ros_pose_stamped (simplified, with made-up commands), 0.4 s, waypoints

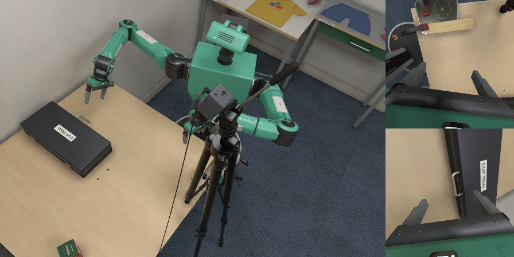R 314 -621 182, 43 -18 -89, 82 -34 46, 102. L 423 -62 226, -1 0 -100, 79 -61 -1, 102. Base. Camera 1241 -16 1418, -58 -4 -81, -22 97 11
right_pose: {position: {x: 0.3145, y: -0.6211, z: 0.1825}, orientation: {x: 0.810, y: 0.537, z: 0.131, w: 0.199}}
right_gripper: {position: 0.1015}
left_pose: {position: {x: 0.4230, y: -0.0620, z: 0.2265}, orientation: {x: -0.896, y: -0.443, z: 0.006, w: 0.004}}
left_gripper: {position: 0.1017}
base: {forward: 0.0000, left: 0.0000, turn_left: 0.000}

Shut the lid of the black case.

right_pose: {position: {x: 0.2995, y: -0.6065, z: 0.2194}, orientation: {x: 0.820, y: 0.542, z: 0.104, w: 0.153}}
right_gripper: {position: 0.1097}
left_pose: {position: {x: 0.4230, y: -0.0618, z: 0.2259}, orientation: {x: -0.896, y: -0.443, z: 0.004, w: 0.003}}
left_gripper: {position: 0.1097}
base: {forward: 0.0002, left: -0.0001, turn_left: 0.000}
